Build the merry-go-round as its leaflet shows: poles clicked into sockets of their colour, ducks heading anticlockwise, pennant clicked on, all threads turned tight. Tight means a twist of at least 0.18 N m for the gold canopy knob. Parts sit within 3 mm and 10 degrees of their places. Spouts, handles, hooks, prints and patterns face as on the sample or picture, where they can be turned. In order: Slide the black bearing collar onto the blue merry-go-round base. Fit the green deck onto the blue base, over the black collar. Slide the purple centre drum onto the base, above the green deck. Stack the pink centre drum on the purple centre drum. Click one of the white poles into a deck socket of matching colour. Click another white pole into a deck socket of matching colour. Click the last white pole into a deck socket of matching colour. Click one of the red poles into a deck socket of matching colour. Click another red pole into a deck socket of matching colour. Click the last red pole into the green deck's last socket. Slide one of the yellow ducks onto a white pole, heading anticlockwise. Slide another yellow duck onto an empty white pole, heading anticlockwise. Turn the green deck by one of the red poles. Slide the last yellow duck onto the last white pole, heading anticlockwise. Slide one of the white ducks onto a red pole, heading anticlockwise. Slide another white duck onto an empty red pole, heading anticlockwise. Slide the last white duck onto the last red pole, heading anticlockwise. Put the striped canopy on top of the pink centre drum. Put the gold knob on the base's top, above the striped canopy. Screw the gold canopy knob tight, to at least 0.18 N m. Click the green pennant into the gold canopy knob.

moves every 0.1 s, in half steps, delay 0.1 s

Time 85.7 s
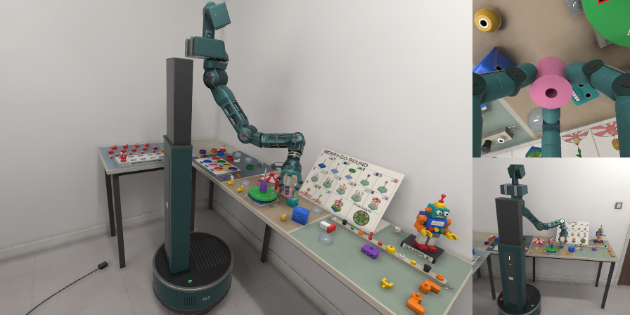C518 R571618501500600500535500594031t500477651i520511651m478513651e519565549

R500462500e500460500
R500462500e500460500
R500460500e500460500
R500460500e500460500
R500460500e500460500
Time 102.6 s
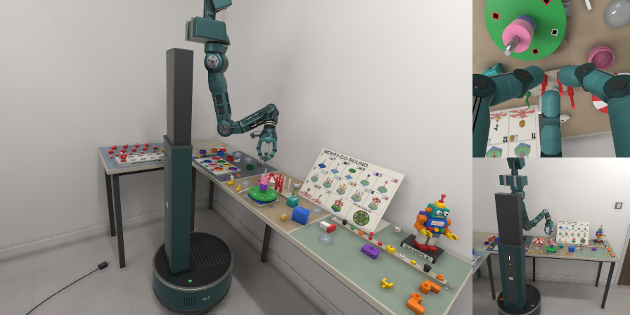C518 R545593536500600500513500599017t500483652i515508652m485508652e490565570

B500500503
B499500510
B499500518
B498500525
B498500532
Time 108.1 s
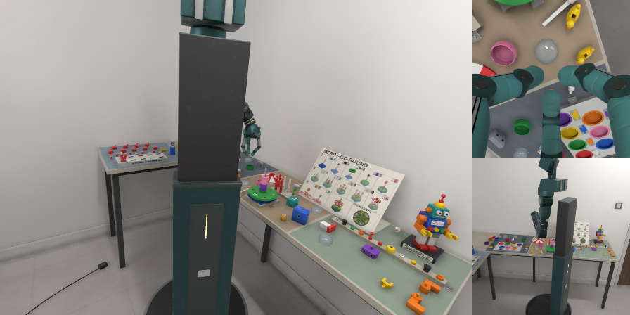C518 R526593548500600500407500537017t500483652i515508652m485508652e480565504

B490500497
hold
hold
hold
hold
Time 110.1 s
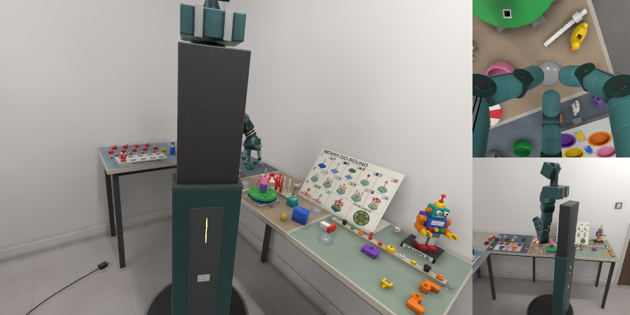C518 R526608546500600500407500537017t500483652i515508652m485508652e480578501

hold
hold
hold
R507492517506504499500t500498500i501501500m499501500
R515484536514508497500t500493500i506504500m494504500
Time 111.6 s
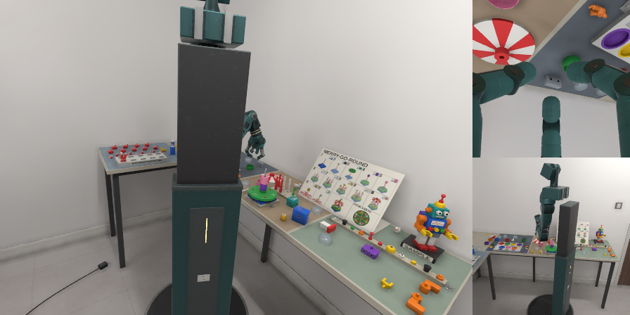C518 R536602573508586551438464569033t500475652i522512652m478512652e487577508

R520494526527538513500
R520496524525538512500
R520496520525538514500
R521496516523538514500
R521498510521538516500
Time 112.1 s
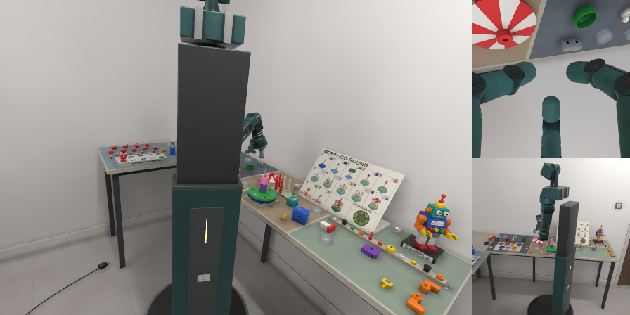C518 R543600581520572567474438574033t500475652i522513652m478512652e489576509

R521500508521538516500
R520502504521538516500
R518504502518538518500
R518506498516538520500
R518506496514538519500
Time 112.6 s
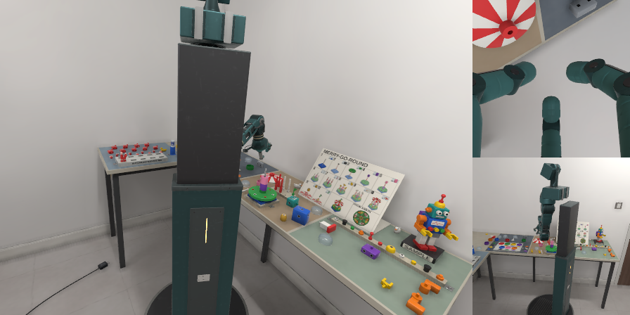C518 R548600582533564569507425566033t500475652i522513652m478512652e490576508

R517508493512536519500
R517510492512536519500
R515514489512538519500
R511516487510538519500
R509516485510538521500
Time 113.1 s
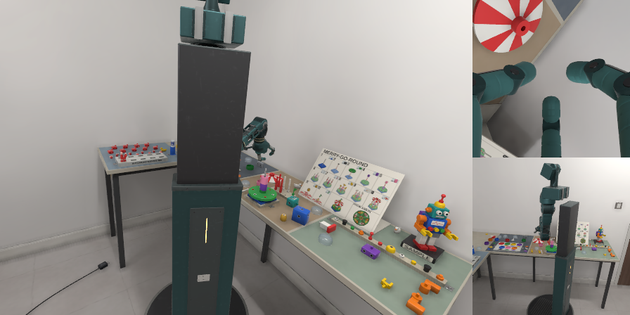C518 R553603579545564563542423548033t500475652i522513652m478512652e492576507

R510518483508538523500
R506520480506536523500
R504520480506536523500
R502522478506538525500
R498524476504538524500
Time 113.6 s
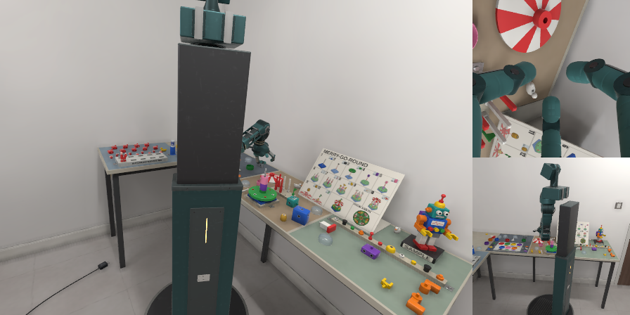C518 R555609574551570550570433523033t500475652i522513652m478512652e492576506

R494526475504536524500
R492526475502538524500
R488526473502538526500
R484528472499536528500
R480528472499536528500
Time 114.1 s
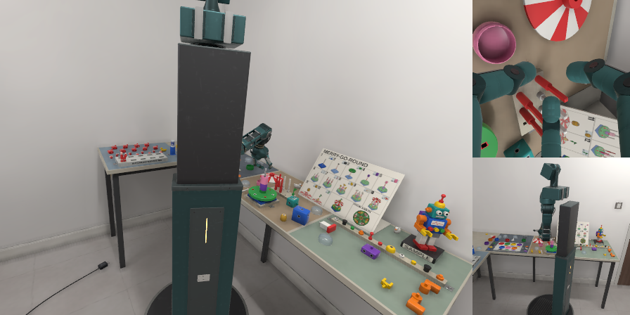C518 R552616567548581534587452492033t500475652i522513652m478512652e492577504

R478528472497536528500
R474528472495536530500
R470528473495534530500
R466526473495534530500
R465526471493534530500
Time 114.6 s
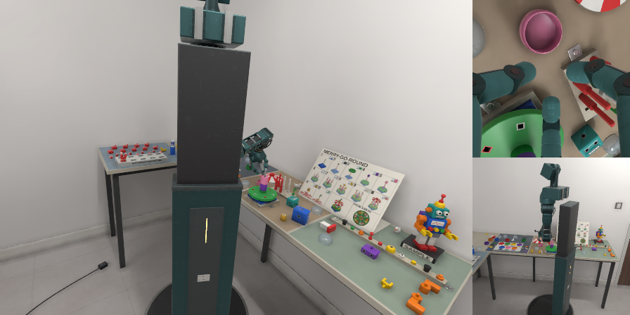C518 R545624559532593517590476463033t500475652i522513652m478512652e492578502

R461526470493532530500
R455526470493530530500
R453526470491526529500
R451526469489524527500
R456524472492516519500
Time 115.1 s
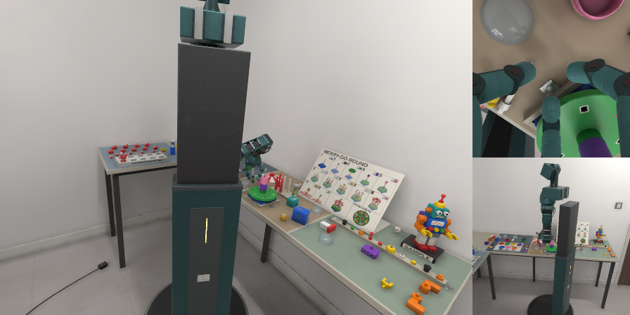C518 R532631550508600504580496440033t500475652i522513652m478512652e489579498

R468520479495508512500
R481512488497504506500
hold
hold
hold
R502516500498498502500
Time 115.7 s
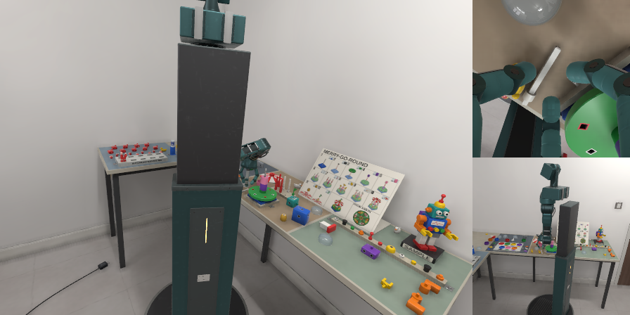C518 R526635546500600500576500435033t500475652i522513652m478512652e486580495

R504532500
R504536500
R502532500
R500526500
R498520500
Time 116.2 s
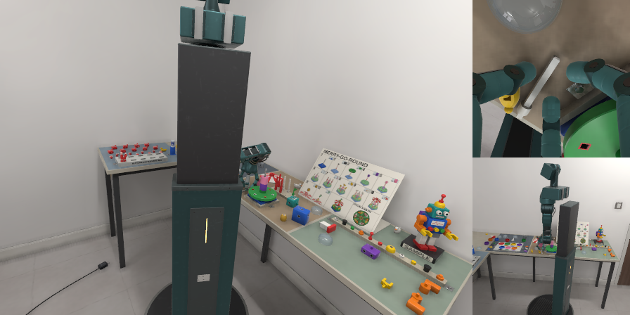C518 R527642546499600499576500435033t500475652i522513652m478512652e487580496

R500512500
R500504500
hold
Ri500500501
Rt500502500i499499500m502499500
Rt500504500i497498500m503498500
Rt500504500i497498500
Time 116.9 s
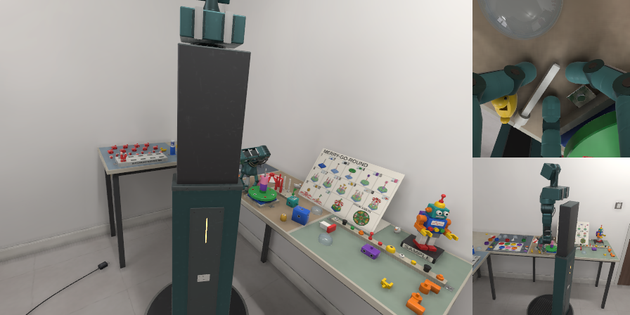C518 R527645546500600500576500435031t500476652i521512652m479512652e487580496

Rt500504500i497498500m503498500
Rt500504500i497498500m503498500
Rt500504500i497498500m503498500
Rt500504500i497498500m503498500
Rt500504500i497498500m503498500
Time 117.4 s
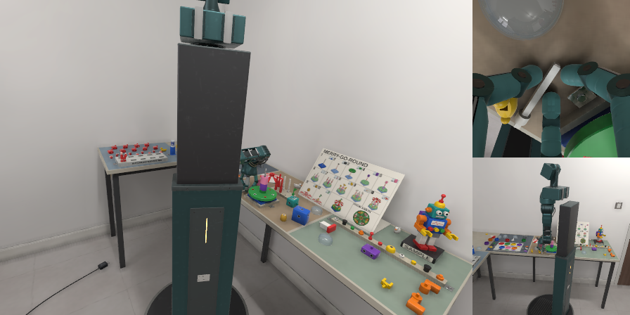C518 R527645546500600500576500436020t500482652i516509652m484510652e487580496

Rt500504500i497498500m503498500
Rt500504500i497498500m503498500
Rt500504500i497498500m503498500
Rt500499500i497498500m504498500
Ri496498500m504498500
Ri496498500m504497500
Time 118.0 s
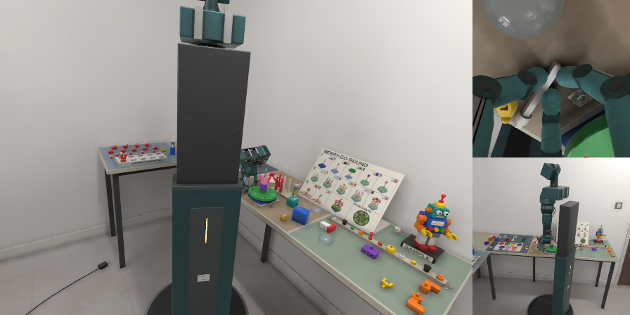C518 R527645546500600500576500436012t500486653i512507652m487507653e487580496

Ri496498500m504497500
Ri496498500m505497500
Ri495497500m505497500
Ri495497500m505497500
Rt500503499i497498498m503498498
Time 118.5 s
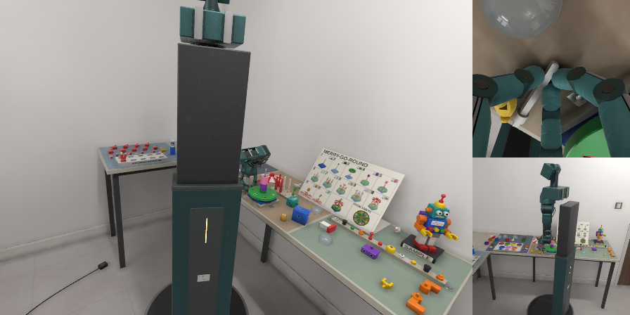C518 R527644546500600500576500435006t500484653i508505653m492505653e487580496

Rt500507497i492496494m508495494
Rt500511495i488493491m513493491
Rt500512495i487493491m513492491
Rt500511495
hold
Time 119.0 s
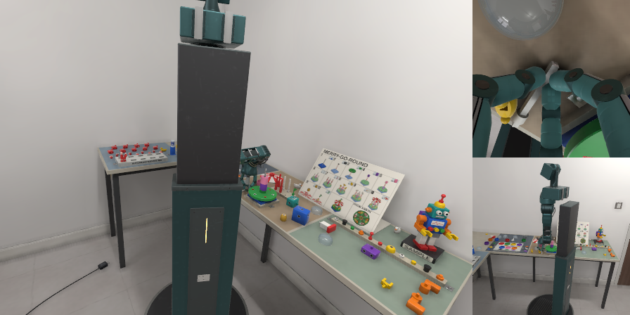C518 R527645546500600500576500436003t500485652i506504652m494504652e487580496

hold
R498498500
R498492500
R500486500
R500482500t500503498i492495495m509495495
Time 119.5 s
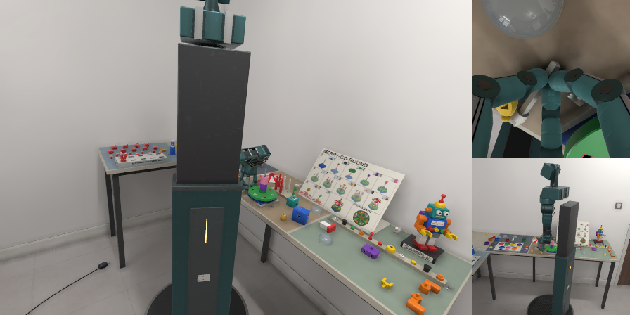C518 R527644546500600499576500435000t500489650i506503651m494503651e487580496

R500476500t500501500i495497497m506497497
R500472500
R500466500
R500462500
R500474500i494496497
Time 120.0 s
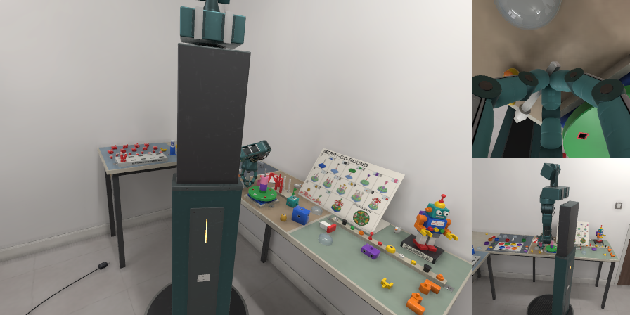C518 R527637546500600500576500435001t500489651i506504651m494504652e487580496

hold
hold
Rm507496496
hold
hold
R515488509503498494500
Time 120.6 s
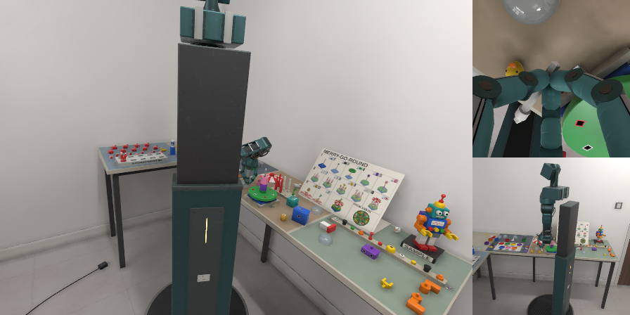C518 R527634546500600499576500435001t500489651i506504652m494504652e487580496

R530476521507496487500
R543470530510488479500
R549470535509482473500
R549474537507476468500
R545480532505472468500
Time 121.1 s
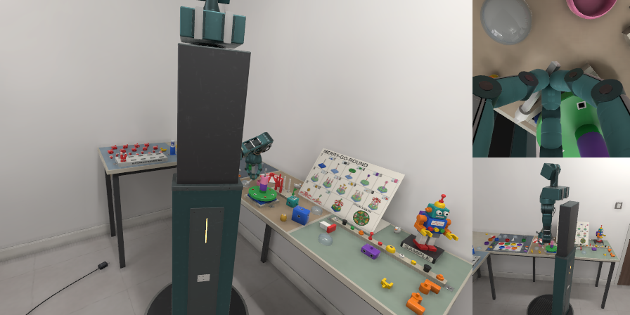C518 R536628552514599506581492442001t500489651i506504652m494504652e490579499

R543482532505470468500
R539484534503468468500
R533486533501464468500
R529486533499464468500
R525486530497464470500
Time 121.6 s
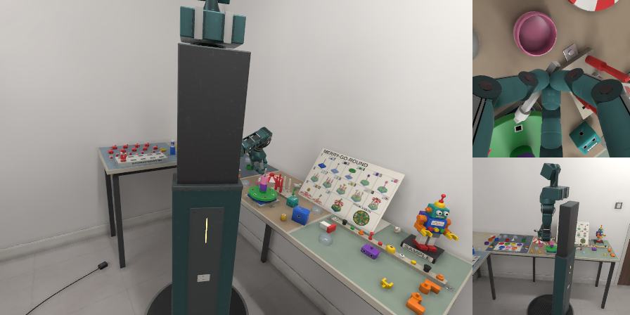C518 R548623562539590517589468467001t500489651i506504652m494504652e492577503

R521486532495462471500
R519488532494462473500
R515490532494462473500
R509492529492460475500
R505492529490460475500
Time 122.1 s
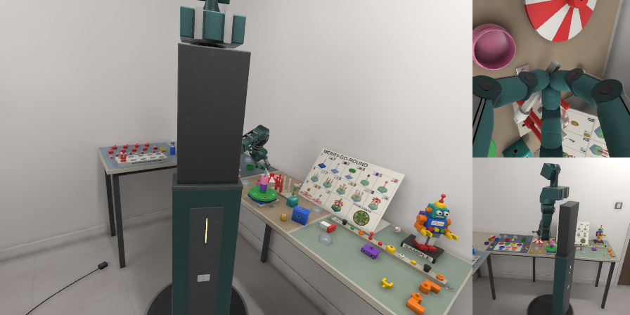C518 R554619571554579531583444500001t500489651i506504652m494504652e492576507

R503494528490460477500
R499496528490460479500
R498498526488462479500
R494498526486462479500
R492500523486460481500
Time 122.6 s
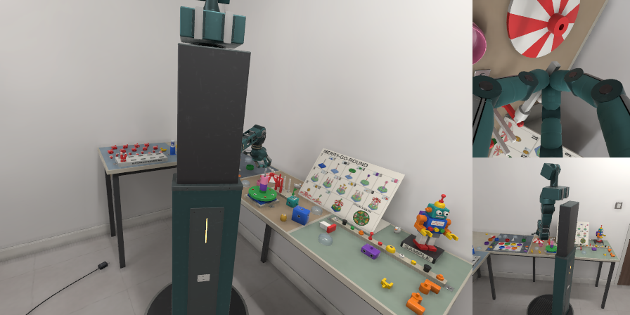C518 R555618579555570544562430534001t500489651i506504652m494504652e492575510

R490502521486460483500
R488504519484462482500
R486504519483462484500
R482506516481462484500
R483508514481462484500
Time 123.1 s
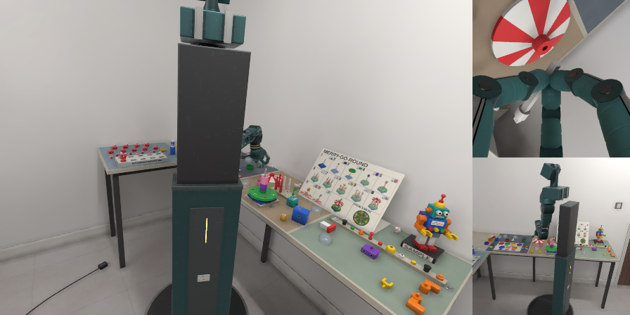C518 R551618586548569554528429565001t500489651i506504652m494504652e490575513

R481510512479460486500
R481512508479460486500
R481512506477462488500
R482514504475462488500
R480514502475462488500
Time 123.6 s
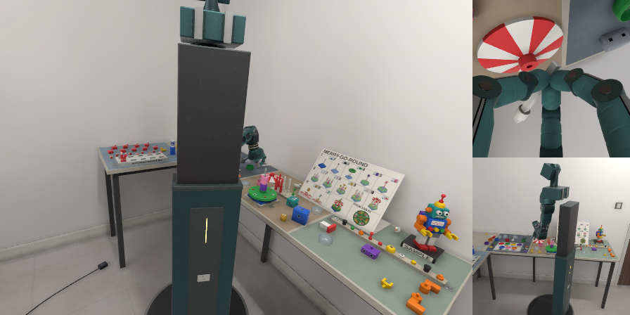C518 R546621588536575555492443582001t500489651i506504652m494504652e489574515

R478514498475462488500
R478514494473462489500
R481516492471462491500
R481516490471462491500
R481516488471462489500
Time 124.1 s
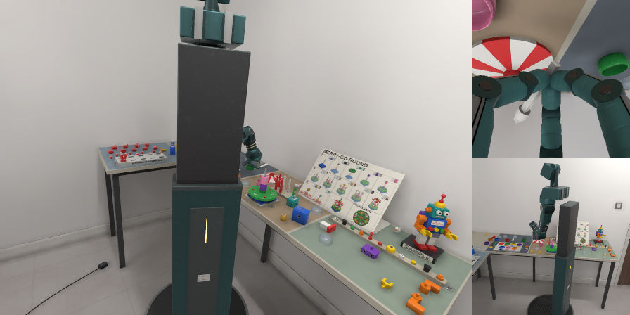C518 R540626587526584547459465585001t500489651i506504652m494504652e487574516

R483516484469464491500
R484514480467464491500
R486512479467464491500
R486512477465464493500
R488510475463466493500
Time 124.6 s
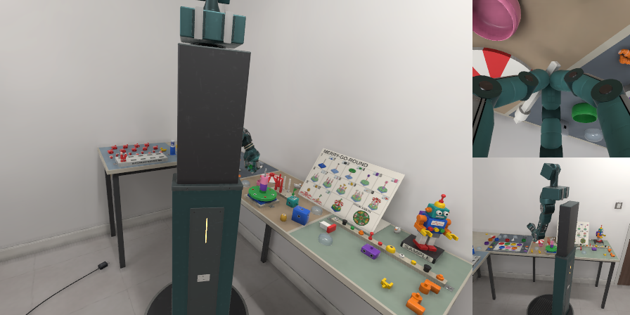C518 R536630582520594528430494571001t500489651i506504652m494504652e485574518

R488510473463466493500
R491506471463466493500
R493504469463468493500
R495500469461468492500
R497498470461468492500
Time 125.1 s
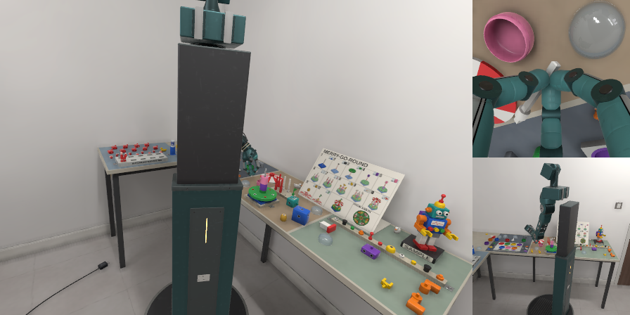C518 R533632573523597497410522539001t500489651i506504652m494504652e482574519

R499496472461470492500
R499494470459472492500
R499490470459474492500
R501486470459474492500
R501484472459474492500
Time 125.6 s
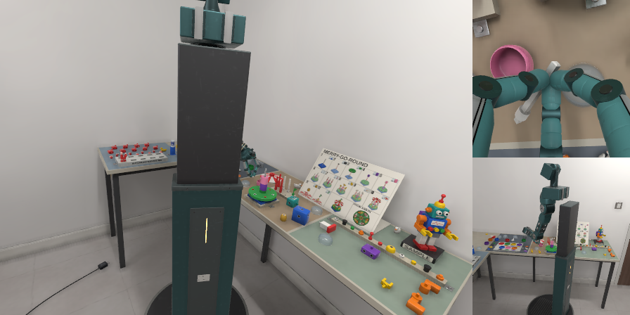C518 R533630563534588468407537501001t500489651i506504652m494504652e479574519

R502482474459476492500
R502482476457478492500
R502480478457478492500
R502476480459480492500
R502476480459480492500
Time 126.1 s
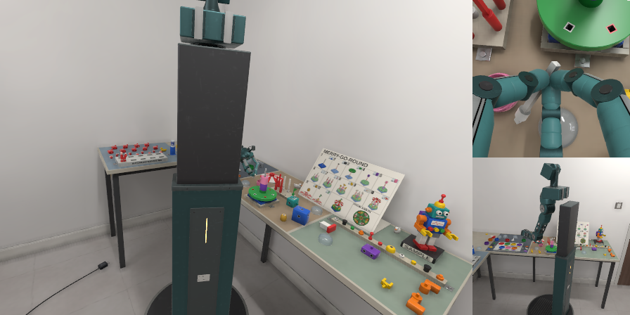C518 R534625557548570447412537469001t500489651i506504652m494504652e477574519

R502476482459482492500
R499476484459482490500
R497476486457484490500
R497478488461486492500
R499486494476490496500
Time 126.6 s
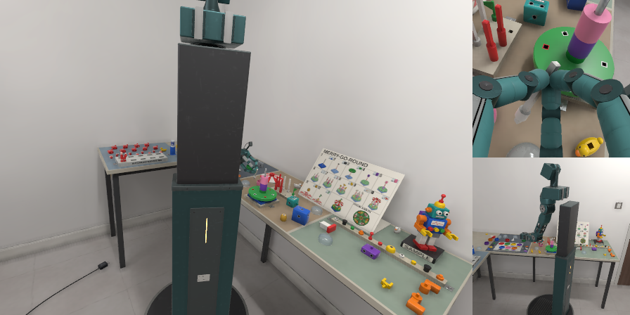C518 R534617552563541434423526442001t500489651i506504652m494504652e475575518

hold
hold
hold
R499492494484496497500
R497486488467490493500
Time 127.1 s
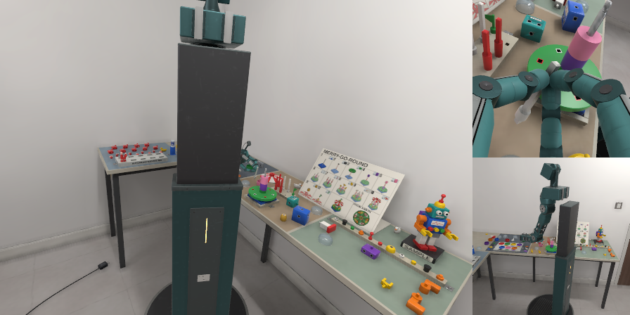C518 R534615551567533433426520436001t500489651i506504652m494504652e474576517

R495490484461488492500
R494496479463488493500
R494504475470492495500
R496510478480496498500
R499508486
